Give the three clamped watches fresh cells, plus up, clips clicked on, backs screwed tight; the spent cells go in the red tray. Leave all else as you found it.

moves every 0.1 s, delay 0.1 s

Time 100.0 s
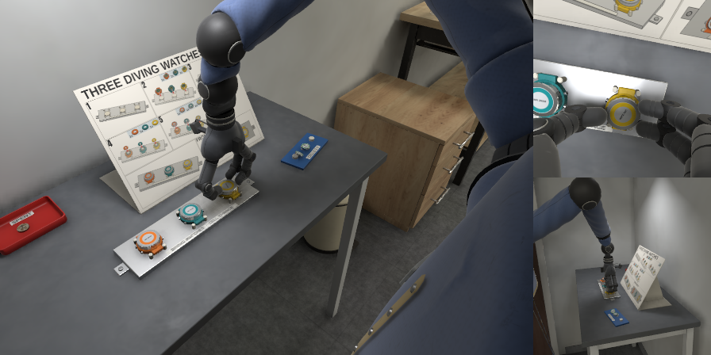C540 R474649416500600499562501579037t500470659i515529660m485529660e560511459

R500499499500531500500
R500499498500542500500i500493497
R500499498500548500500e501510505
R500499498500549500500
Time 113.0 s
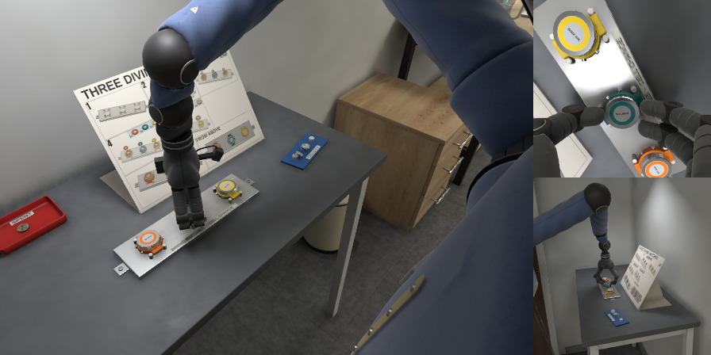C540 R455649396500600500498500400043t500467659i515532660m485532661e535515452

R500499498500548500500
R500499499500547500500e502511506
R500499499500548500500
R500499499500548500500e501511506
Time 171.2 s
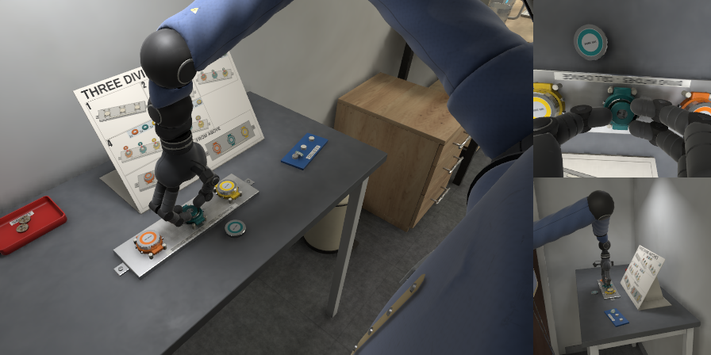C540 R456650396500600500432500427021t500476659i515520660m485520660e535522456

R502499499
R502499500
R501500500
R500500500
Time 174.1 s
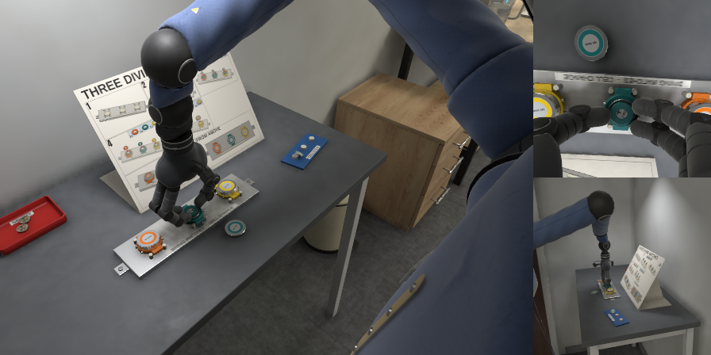C540 R456649396500600500432500427028t500473659i515523661m485523661e536522456

Rt500501500
hold
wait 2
R500496499t500493500i500508500m500508500
R500493498500499500500t500492500i500509500
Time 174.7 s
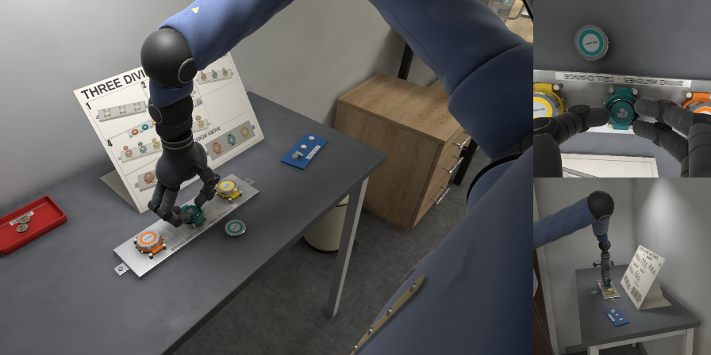C540 R456649396500600500432500427031t500472659i515526661m485526661e536522456

R501490498500493500500e503493498
R503489498500484500500e505490497
R507490497500469500500e508489498
R512491496500457500500e509488498
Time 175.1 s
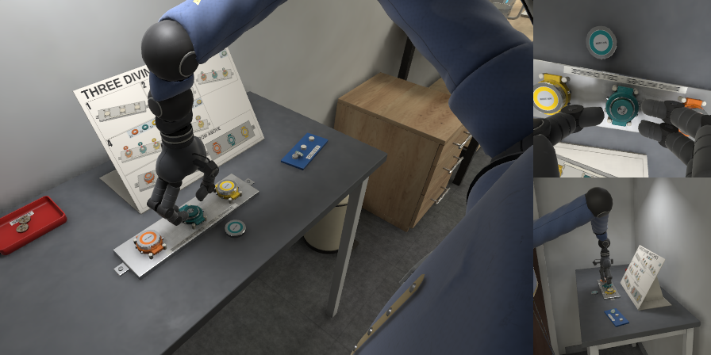C540 R457645395500600500452500412045t500465659i515533661m485533661e538518455

R517493494501450500500e511488499
R521495493501449500500e513489500
R525497493500448500500e516491502
R527498492500449500500e517492503
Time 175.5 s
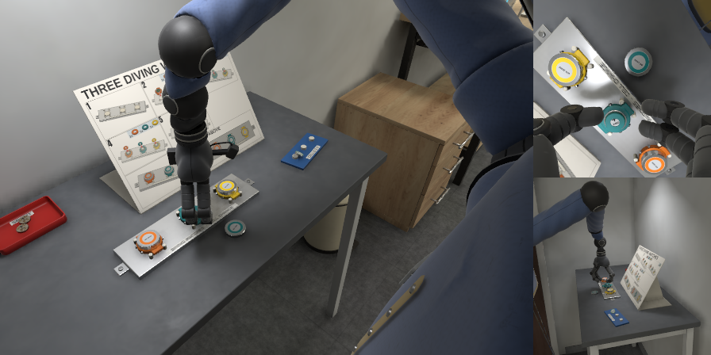C540 R467643393499600500534500406045t500465659i515533661m485533661e544512454

R526499492500449499500e514494503
R522501493500448499500e512496502
R517502495500449500500e509498501
R515505495500450500500e507499502
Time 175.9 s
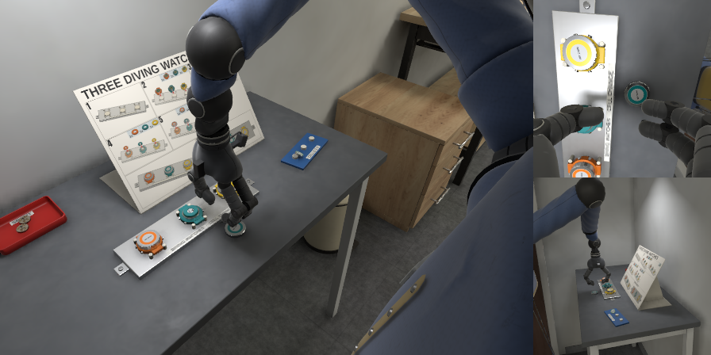C540 R475644391500600500585500448045t500465659i515534661m485533661e549509455

R512507496500451500500e504501502
R510509496501451500500e501504502
R508510496501450500500e500505502
R505511497500450500500e499505502
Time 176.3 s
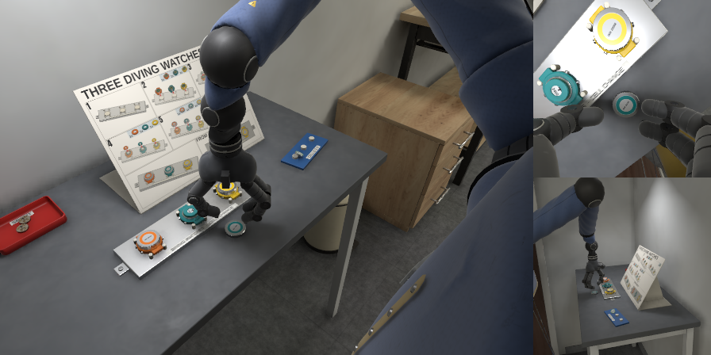C540 R480648390499600500598501519045t500465659i515534661m485533661e549509455

R503510498500453500500e498505502
R502508498500461500500e497505501
R501506498500470500500
R500503499500484500500
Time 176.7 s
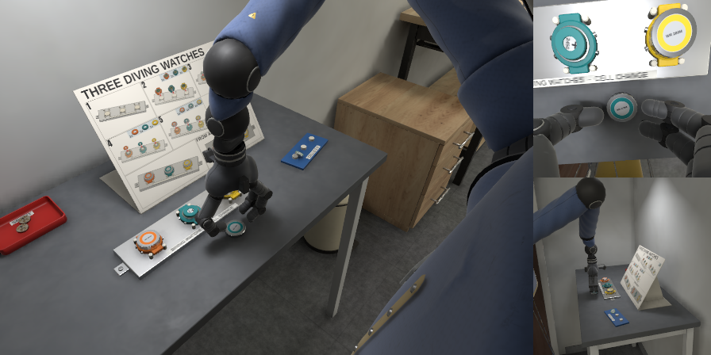C540 R481652389500600500571500570045t500465659i515534661m485533661e547510455

hold
hold
hold
R500503499
R500508499
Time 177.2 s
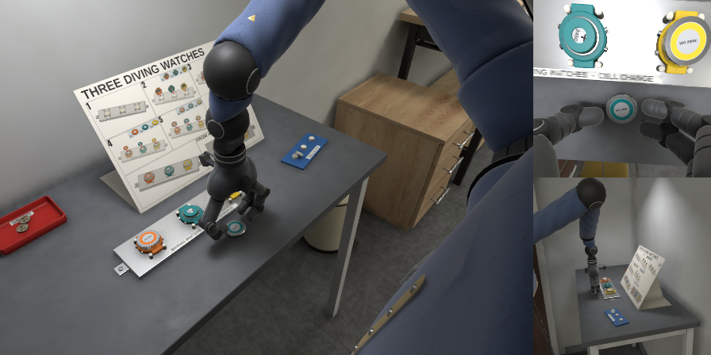C540 R481653390500600500568501573045t500465659i515534661m485533661e547511455

R500509498
R500507498
hold
hold
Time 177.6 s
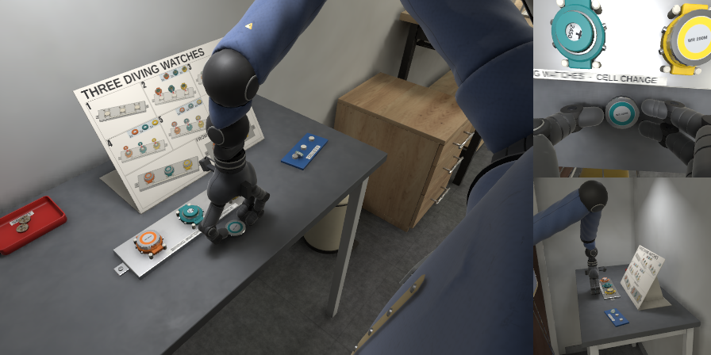C540 R481657389500600499568500573045t500465659i515534661m485533661e545514456

hold
R500499499
hold
R500499500
hold
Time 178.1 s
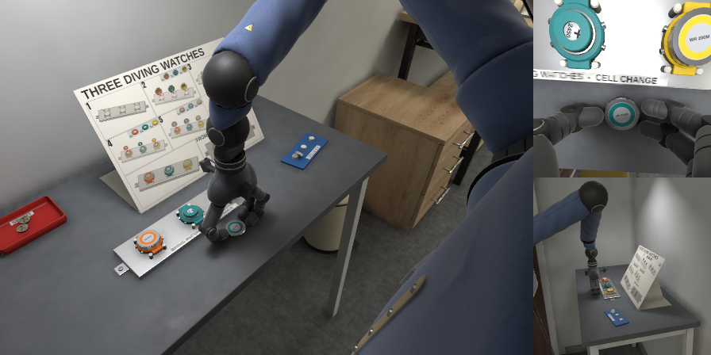C540 R481657390500600500568501573045t500465659i515534661m485533661e545514456

hold
hold
Rt500503500i500494500m500494500
hold
hold
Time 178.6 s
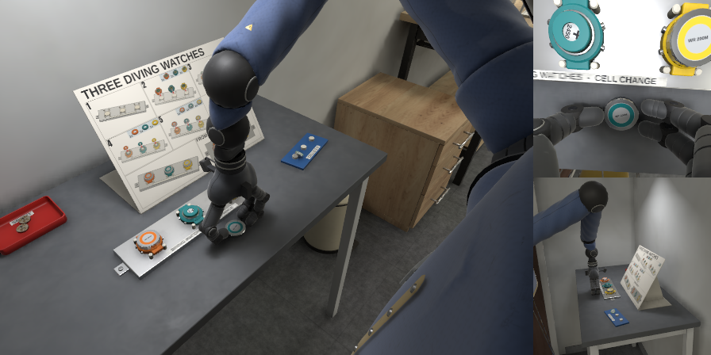C540 R481657390500600500568501573040t500467659i515530661m485529661e545514456

Rt500506500i500494500m500494500
Rt500501499i500494499m500499499
hold
Rt500503498i500497498m500496498
Rt500508497i500495497m500494497
Rm500494498
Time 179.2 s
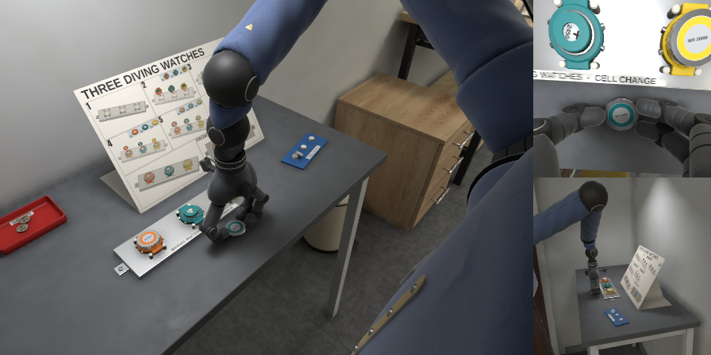C540 R481657390500600499568501573037t500468659i515526661m485528660e545514456

hold
Rt500508497i500494497m500493498
hold
Rt500509497
Ri500493497
hold
R500498499
R500495499m500492497
R500489498t500510496
R500482498i500492496
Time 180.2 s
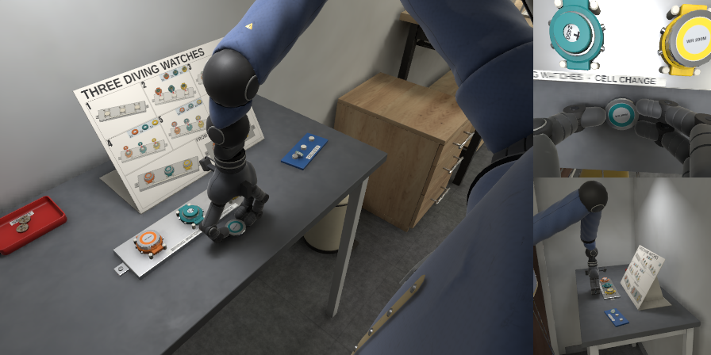C540 R481656390500600499568501573036t500468659i515527661m485528661e547512456

R497477499e509485495
R491475501
R485478502m500491497
R478485504
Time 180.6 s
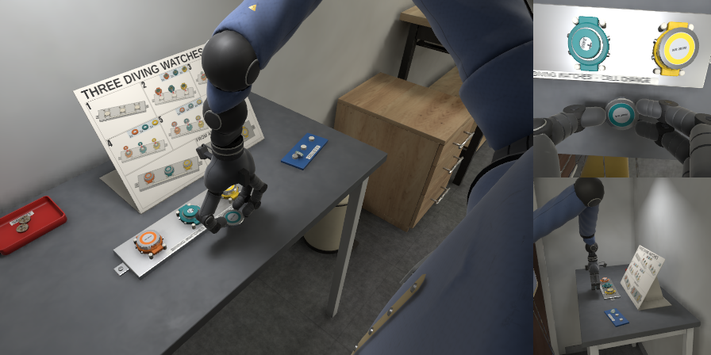C540 R478646390499600500568501573036t500468659i515527661m485528661e549506453

R469491507t500511496
R460496509e479502492
R459500509e477504492
R467504507e481506495
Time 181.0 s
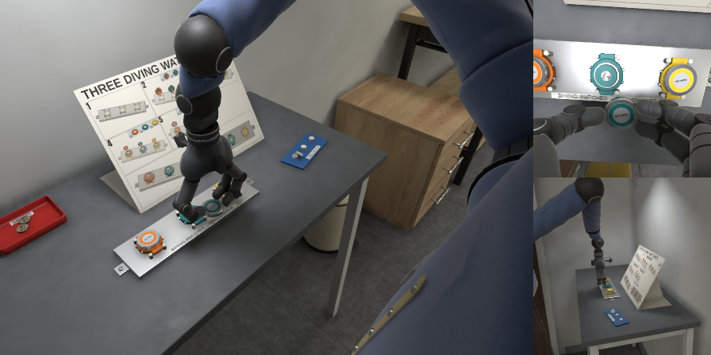C540 R464644394500600499568500573036t500468659i515527661m485527661e541506450

R478506505
R490507502
R497505500
R499502499
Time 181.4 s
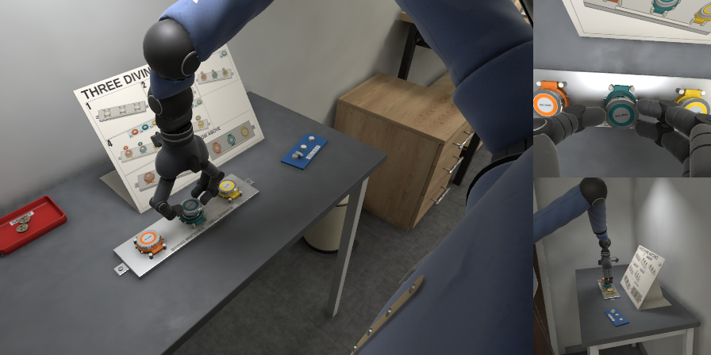C540 R456647396500600499568500573036t500468659i515527661m485528661e537508449

hold
hold
hold
hold
R500502498
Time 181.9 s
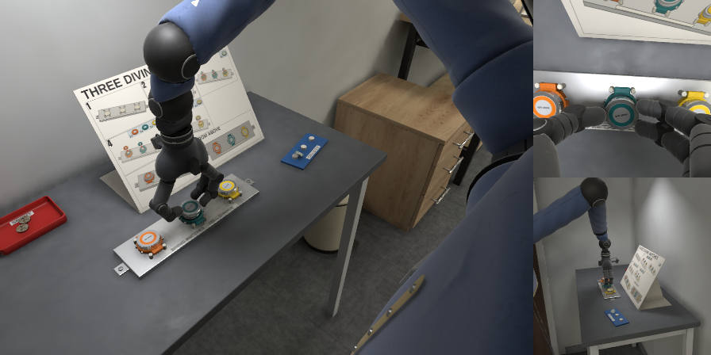C540 R456647396500600500568500573036t500468659i515527661m485528661e536509449

R500505498
R500505498
R500503499
hold
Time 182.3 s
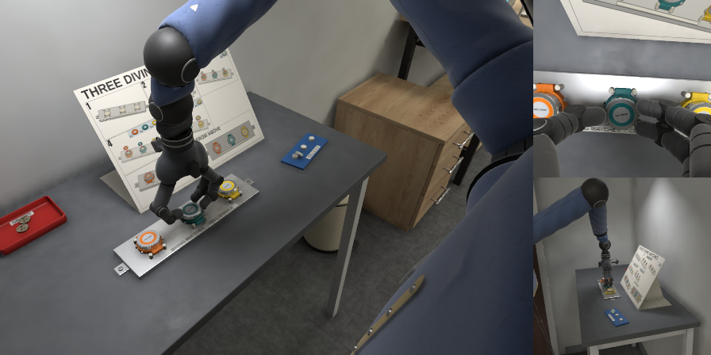C540 R456649396500600499568501573036t500468659i515526660m485527661e536510450

hold
R500502498
R500502498501502500500
R500501498500512500500
R500501498500524500500
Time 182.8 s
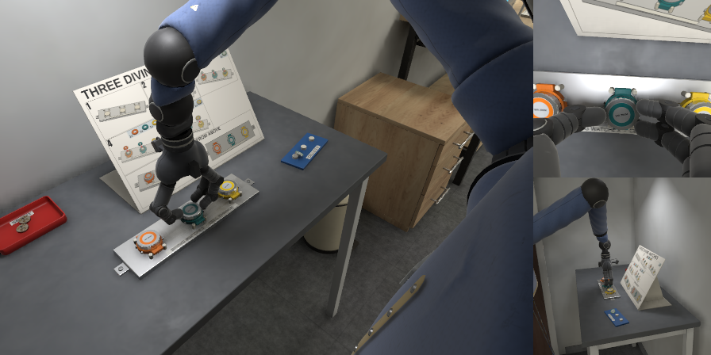C540 R455649396500600500571500571036t500468659i515527660m485528661e536510450

R500501498500536500500e499510505
R500501498500546500500
R499501498500549500500
R499501498500550500500e499513506
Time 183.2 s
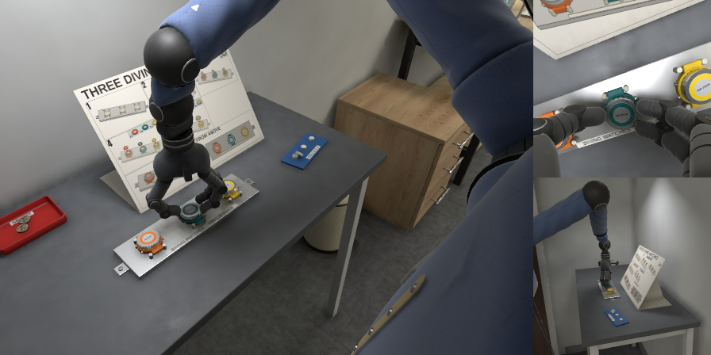C540 R456649396499600500597501522036t500469659i515527660m485528661e536515452

R499501498500550500500
R499501498500550500500
R499501498500550500500e500513506
R499501498500550500500
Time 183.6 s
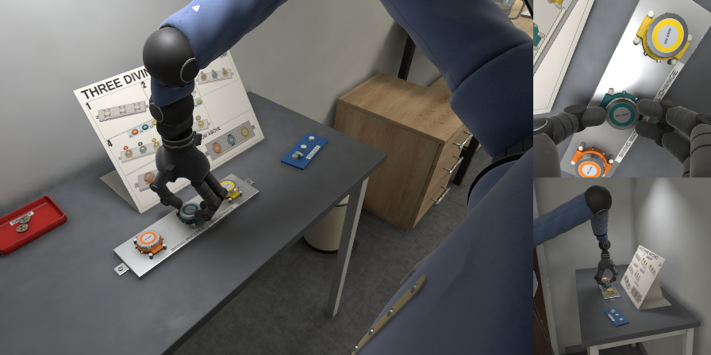C540 R456649396500600500588500452036t500469659i515527660m485528661e536519454

R499501498500549500500e500513506
R499501498500550500500
R498501499500550500500e500513506
R498501499500550500500
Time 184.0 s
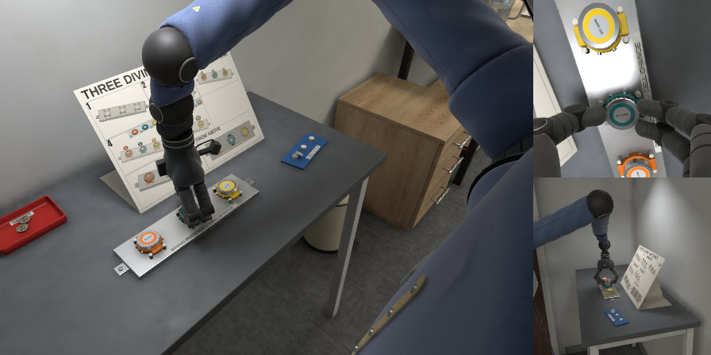C540 R456649396500600500533500406036t500469659i515527660m485528661e536523457

R498501499500550500500e500511505
R498501499500550500500
R498501499500550500500e501513506
R498501500500550500500e501512505
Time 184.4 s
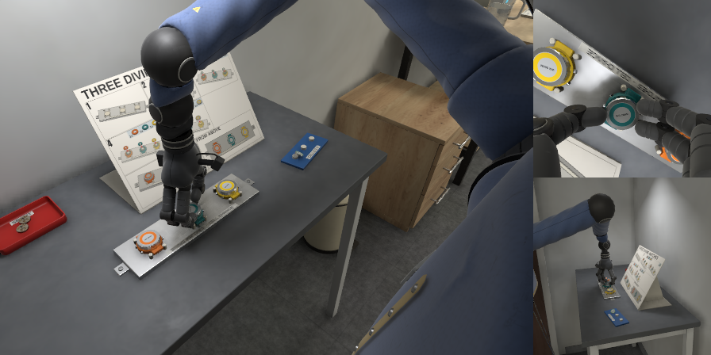C540 R456649396500600500462500408036t500469659i515527660m485528661e536527458

R498501500500550500500
R498501500500550500500e502512506
R498501500499550500500
R499501500500549500500e502511505
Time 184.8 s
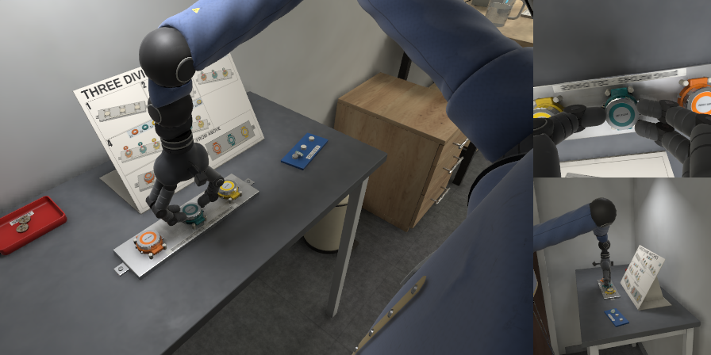C540 R456649396500600500410500457036t500469659i515527660m485528661e536531460

R499501500500548500500e502508504
R499501500500538500500e502498501
R499501500500525501500e503490498
R500501500500512501500
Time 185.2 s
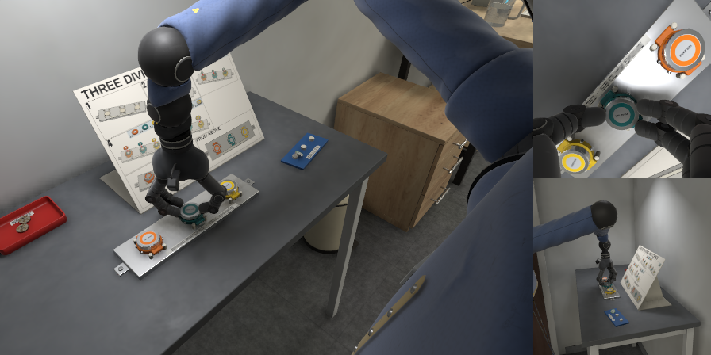C540 R455649396501600500401501516036t500468659i515527660m485527661e536530459

hold
R500501500500501500500
hold
Rt500508497i500494498m500493498
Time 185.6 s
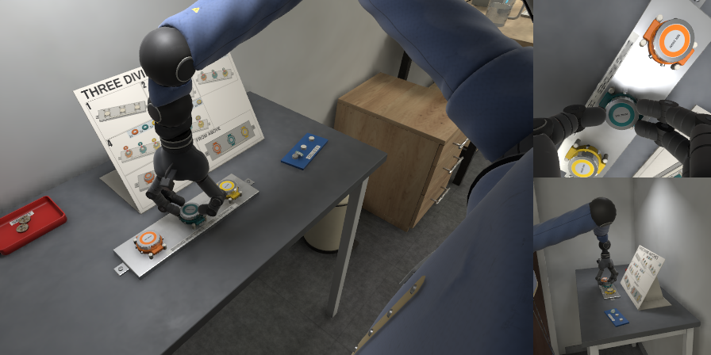C540 R455649396500600500403501523036t500468659i515527660m485527661e536529459

Rt500503499i500498499m500498499
Rt500499500i500501500m500501500
Rt500498500i500502500m500502500
Rt500496500i500504500m500504500
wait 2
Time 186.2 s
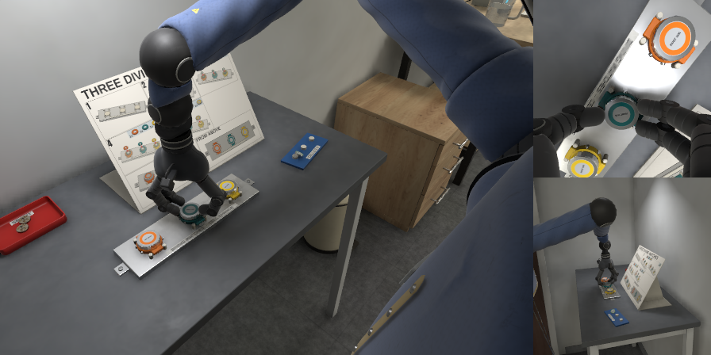C540 R455650396500600500403500523041t500466659i515529660m485530661e536529459

Rt500501500i500502500m500502500
R500498499500498500500t500502500
R500498499500488500500e501496499
R500499499500475500500m500500499
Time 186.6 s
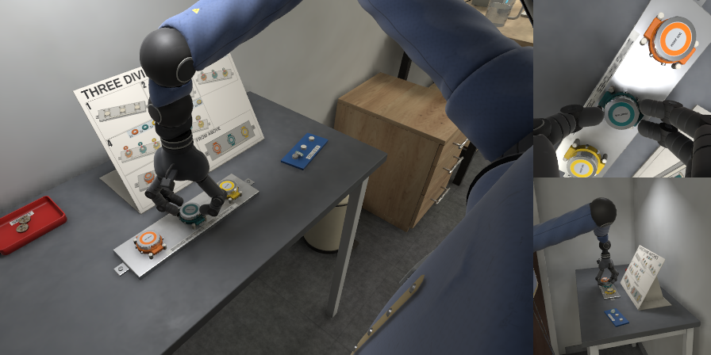C540 R455650396500600500401500516043t500466659i515531660m485532661e536528459

R500499498500463500500t500501500
R500499499501456500500e500493497
R500499499501453500500
R500498498500452500500e500491496
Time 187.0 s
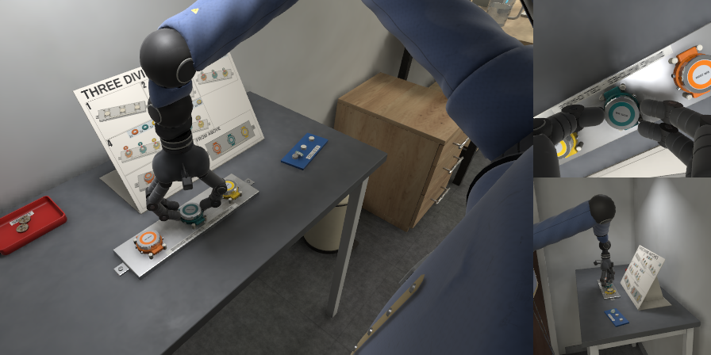C540 R455650396500600500410500456042t500467659i515532660m485532660e536525457

R500499499500452500500
R500499499500452500500e501491497
R500499499500453500500
R500499499501453500500e500491496
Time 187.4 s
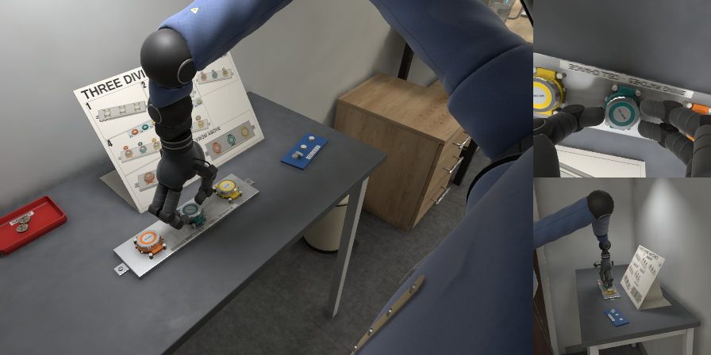C540 R455650396500600500461500408042t500467659i515532660m485532660e536521455

R500499498500452500500
R500498498500452500500e500491496
R500498499500453500500
R500499499500452500500e500491496
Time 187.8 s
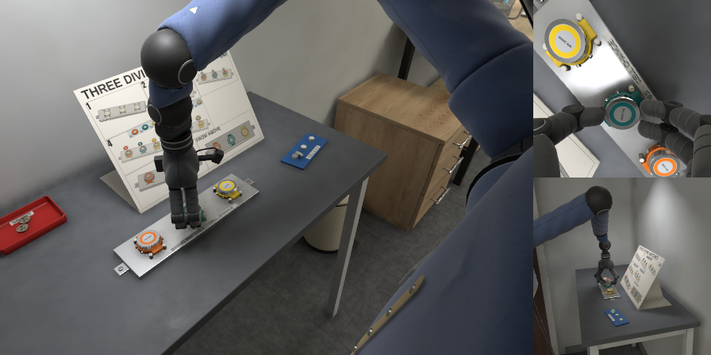C540 R455649396500600500530500405042t500467659i515532660m485532660e535516453

R501499499500452500500
R500498499500452501500e501491495
R500499499501453501500
R500499498501452500500
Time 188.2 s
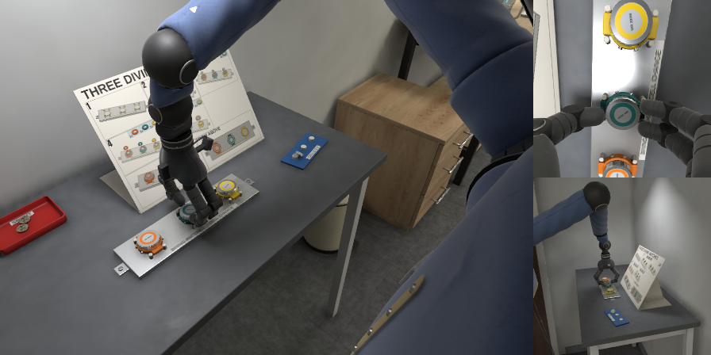C540 R455650396500600500585500448042t500467659i515532660m485532660e535512450

R500498498500452500500e500491495
R500499499500452500500
R500499499500452500500e500491495
R500499499500452500500
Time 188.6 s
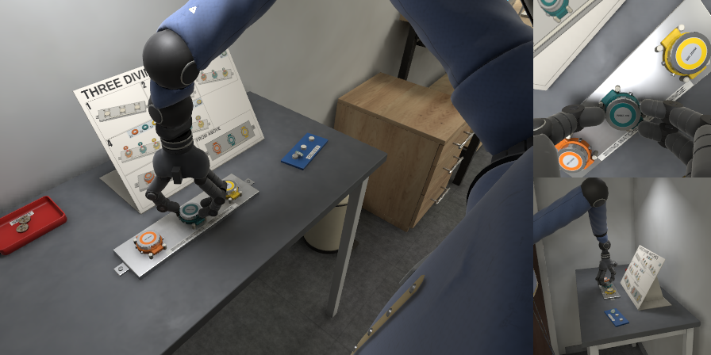C540 R455650396500600500599500517042t500467659i515532660m485532660e534508447

R500498498500452500500e499491494
R501499498500454500500
R500499498500464501500e500493495
R500498499500476501500
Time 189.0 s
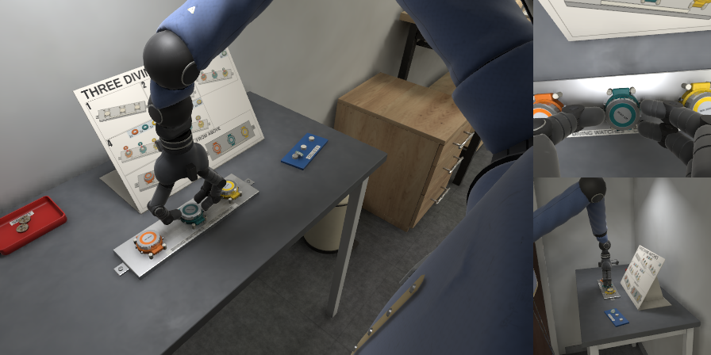C540 R455650396500600500569500572042t500467659i515532660m485532660e534503445

R500498499500489500500
R501499499
R500499499500500500500
hold
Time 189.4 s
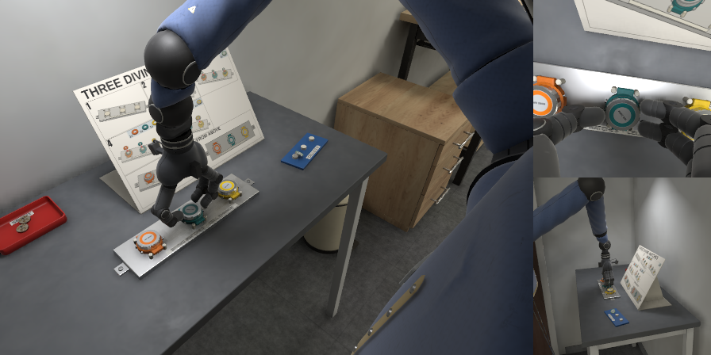C540 R455649396500600500561501579042t500467659i515532660m485532660e534503444

Rt500505500i500496500m500496500
Rt500506500i500495500m500495500
Ri500495500
Rt500499500i500495500m500499500
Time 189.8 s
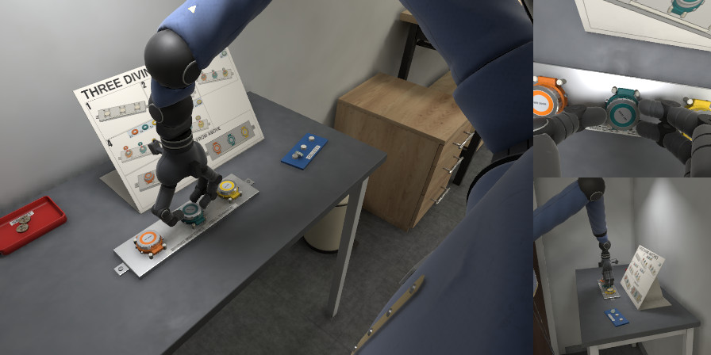C540 R455649396500600499561501579037t500469659i515528661m485529660e534502444

Rt500501499i500498499m500498499
Rt500505497i500496498m500496498
Rt500509496i500494497m500494497
Rt500507497i500495498m500495498
R500499499500502500500t500507497m500494498
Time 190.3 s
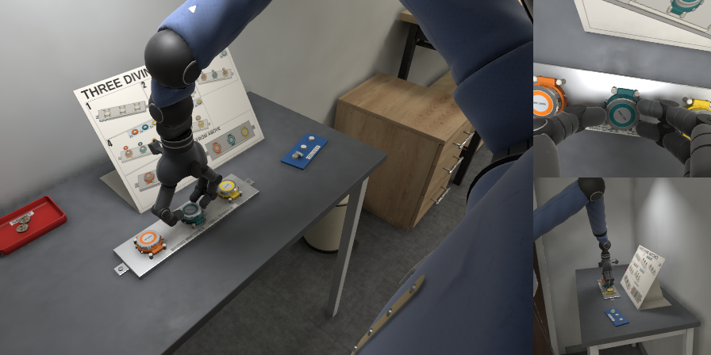C540 R455649396500600500561501579037t500469659i515528660m485529660e534503444

R501499499500512500500
R500499499500524500500t500508497i500494498
R500499498500536500500e500509506
R500499498500545500500t500510496i500493497m500493498
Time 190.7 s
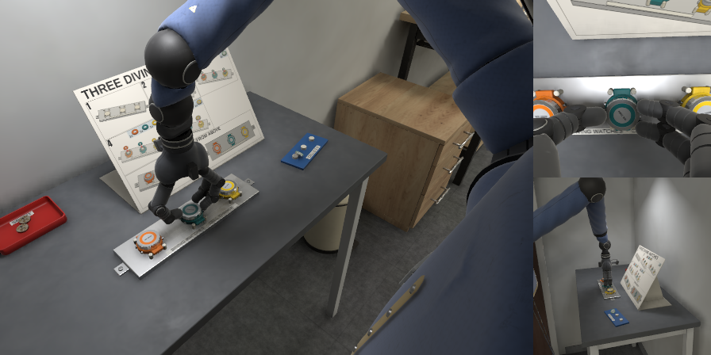C540 R455649396499600499583501555037t500469659i515528660m485529660e535505446

R500499498500548500500i500492497m500492497
R500499498500548500500e500512507
R500499498500547500500
R500499498500548500500
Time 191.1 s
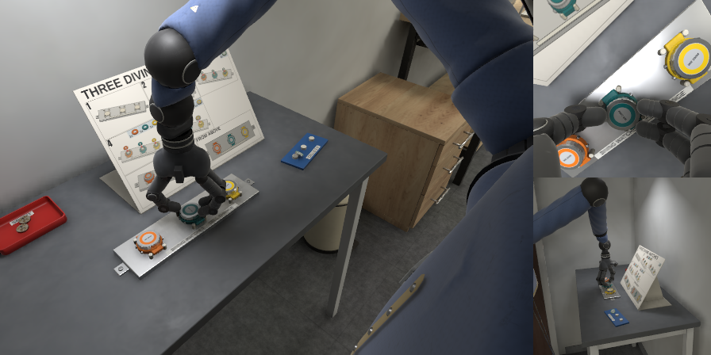C540 R456649396499600500599501488036t500469659i515528660m485529660e535509449

R500499498500548500500e500513507
R499499498500548499500
R499499498500548499500e499512506
R499499498500548500500
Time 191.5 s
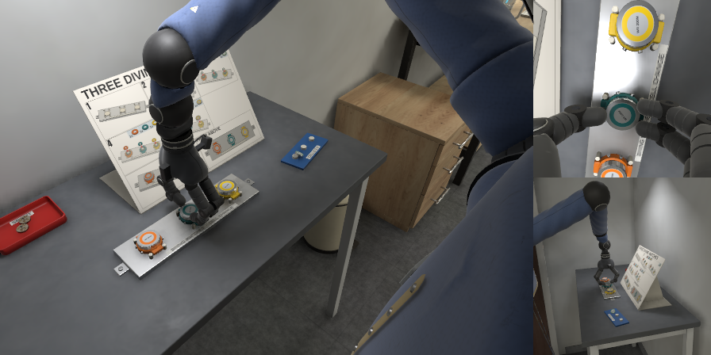C540 R456649396500600500567500426036t500469659i515528661m485529660e535514452

R499499498500548500500e501512507
R499499498500548500500
R498499498500548500500e501511506
R498499498500548500500
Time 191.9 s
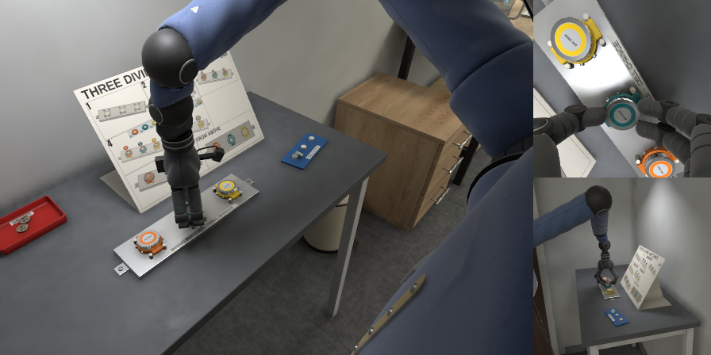C540 R456649396500600500501500400036t500469659i515528661m485529660e535518454

R498499499500548500500e501511506
R498499499500548500500
R498499499500547501500e502511506
R498499499500548501500
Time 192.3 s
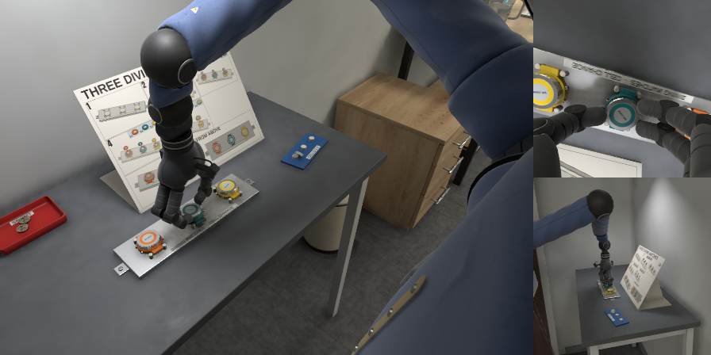C540 R456649396500600500436500423036t500469659i515528661m485529660e536522456

R498499500500548500500e502512506
R498499500499548500500
R498499500500548500500e503512507
R498499500500547500500
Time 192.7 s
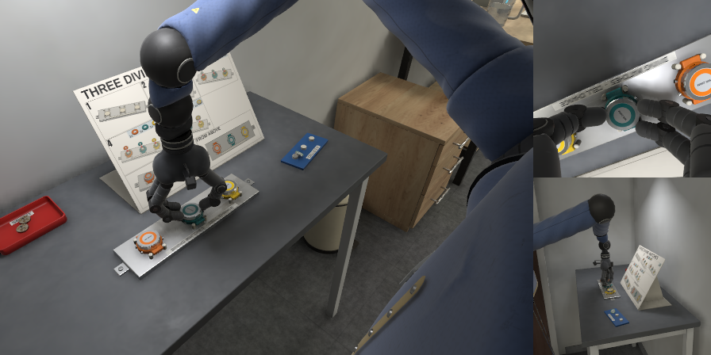C540 R456649396501600500401501483036t500469659i515528661m485529660e536527458

R498499500500536500500e502507504
R499499500500524501500
R499499500500512501500
hold
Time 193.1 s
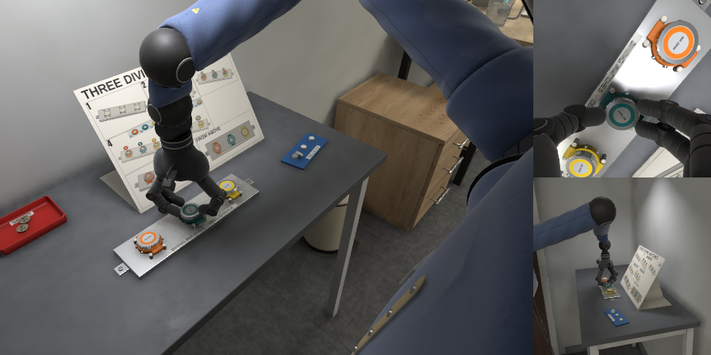C540 R456649396500600499403500522036t500469659i515527661m485528660e536529459

hold
Rt500508497i500494497m500494498
Rt500503499i500498499m500498499
Rt500499500i500501500m500501500
Rt500498500i500503500m500502500
Rt500497500i500504500m500504500
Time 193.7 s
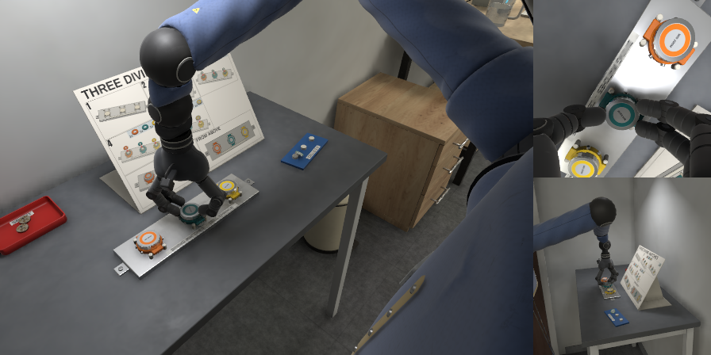C540 R455649396500600499403500523038t500467659i515528661m485529660e536529459

hold
Rt500498500m500502500
hold
R501499499501498500500t500501500i500501500
R500499499501488500500
